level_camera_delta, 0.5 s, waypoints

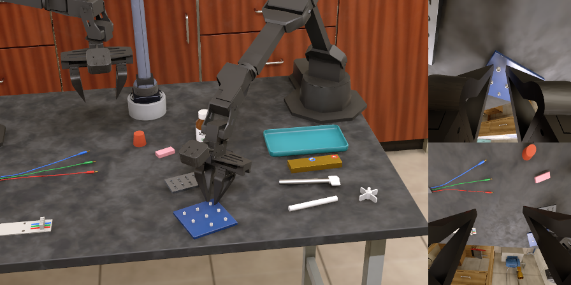R -269 698 1399, -3 100 -1, 98 3 21, 66. L -30 867 1241, -15 97 -22, 83 0 -56, 17. Camera 1690, -1 51 86, 100 3 0

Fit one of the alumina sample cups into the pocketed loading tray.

R500500500500500500500 L499501499500500500493
